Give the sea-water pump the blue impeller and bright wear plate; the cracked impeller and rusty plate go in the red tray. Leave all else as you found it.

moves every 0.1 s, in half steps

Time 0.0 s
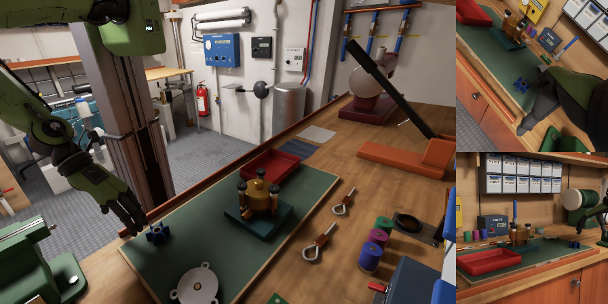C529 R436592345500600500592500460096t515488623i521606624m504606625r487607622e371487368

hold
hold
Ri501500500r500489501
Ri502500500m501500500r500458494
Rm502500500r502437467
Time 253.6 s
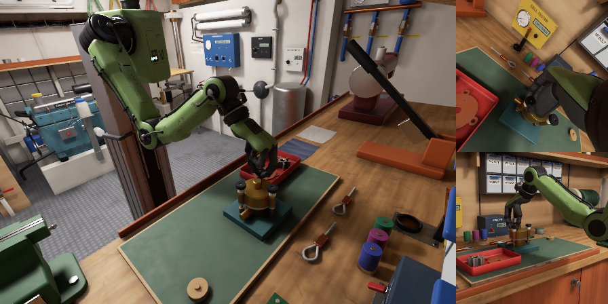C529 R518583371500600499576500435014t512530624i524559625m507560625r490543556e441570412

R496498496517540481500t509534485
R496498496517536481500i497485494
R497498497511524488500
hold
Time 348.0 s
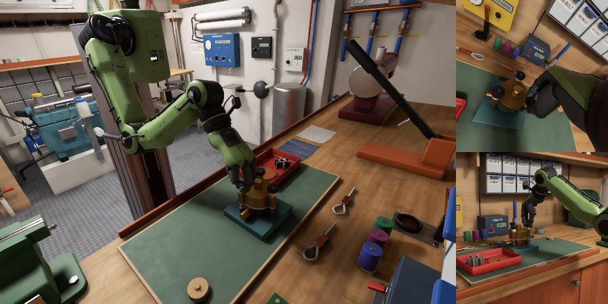C529 R506582358504600502552499415014t511529624i523558625m506559624r489543556e431570403

R500500500505516491500
R500500500505516491500
R501500499505516491500
R500500500505516491500
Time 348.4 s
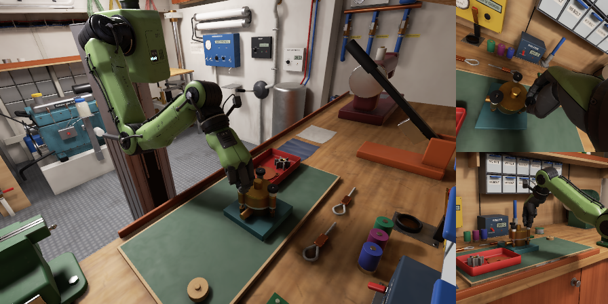C529 R505582358510599505543500410014t511529624i523558625m506559624r489543556e430570403

R500500500505514491500t516536483
R501500499504514490500
hold
hold
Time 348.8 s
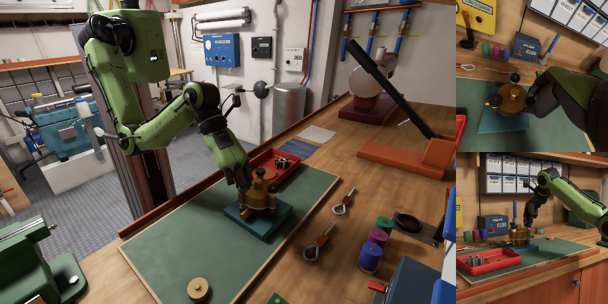C529 R505582358515599506537500407014t514529624i522558626m506559624r489543556e429571403

hold
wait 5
R501500501500500500500
hold
hold
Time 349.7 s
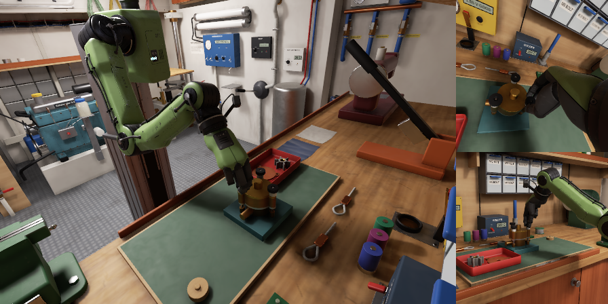C529 R505582358515599505538499407014t514529624i522559626m506559624r489543556e429571403

R503500500
Rm499486494
Rt508521493i499489495m500492497
R503500500501502499500t501502500i500499500m500499500
R503498500501504499500t500499500i500502500m501501500
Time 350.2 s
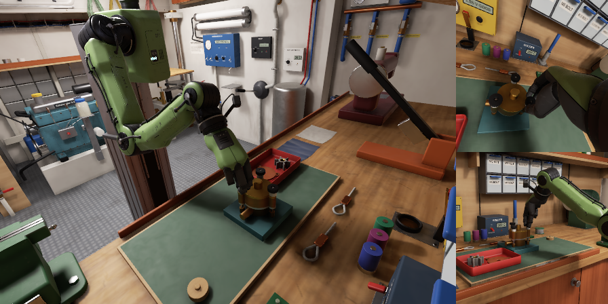C529 R505582358515599506537500407017t514528624i523559626m505560624r489543556e429571403

Rt500498500i499503500m500502500
Rt501497500i499504500m500503500
Rt501495499i500508500m500507500r500499502
Rt501497500m501508501r500499505
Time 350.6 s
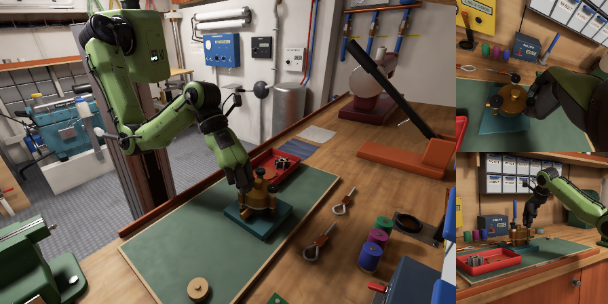C529 R506582358516599506536500407028t514523624i522566626m506566624r489542557e429571403

Rt501500500i501504500m501504501r501498506
R500490500r501499506
R500470500t501502500r500499505
R500448508497494503500
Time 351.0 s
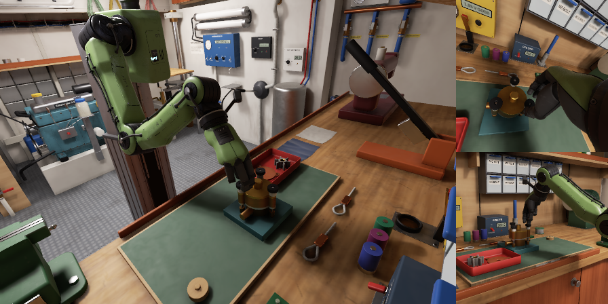C529 R506578358515599506536500407029t515524624i523568626m507568625r490540565e430570403

R501434523496484507500t500501500
R503428538493476510500
R504432547492468512500
R504438549492464515500
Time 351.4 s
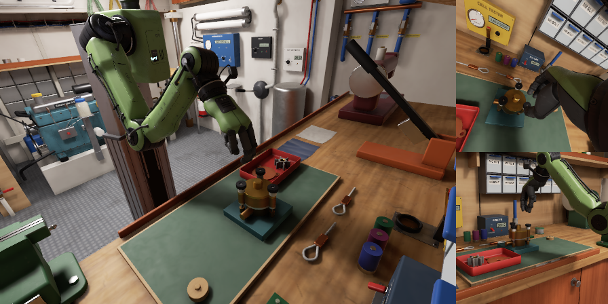C529 R506564366507600502554498416028t515525624i523568626m507568625r490540566e437567402

R504442549492464515500
R503452541495472512500
R501474523499484507500
hold
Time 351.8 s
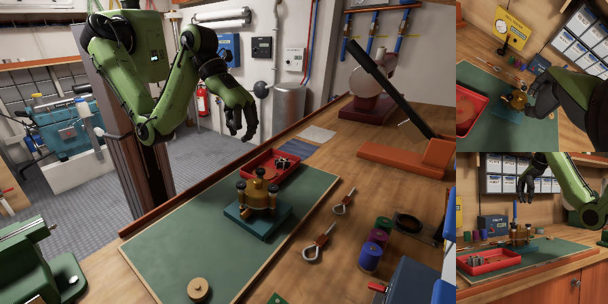C529 R506556372500600500567500426028t515525624i523568626m507568625r490540566e444564404

hold
hold
hold
R501500501
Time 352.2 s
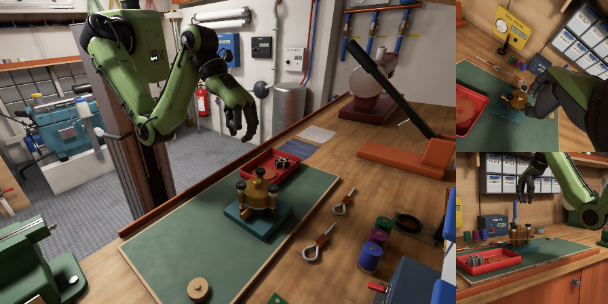C529 R506556372500600500567500426028t515525624i523568626m507568625r490540566e444563404

hold
hold
hold
hold
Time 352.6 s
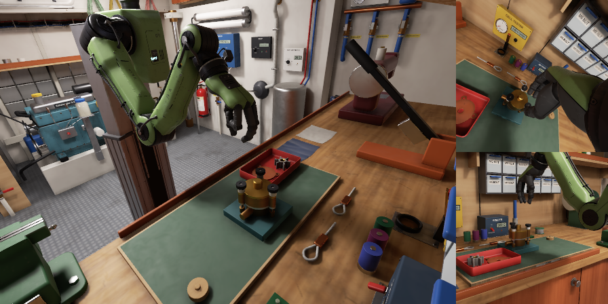C529 R506556372500600500567500426028t515525624i523568626m507568625r490540566e444563404

hold
hold
hold
hold
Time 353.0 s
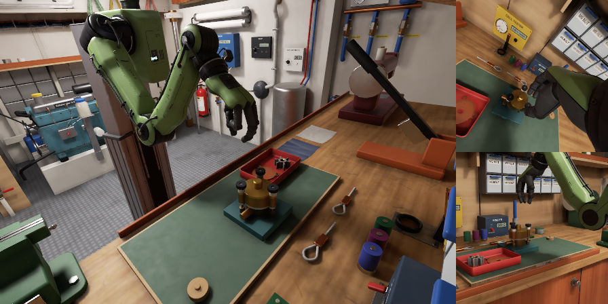C529 R506556372500600500567500426028t515525624i523568626m507568625r490540566e444563404

done
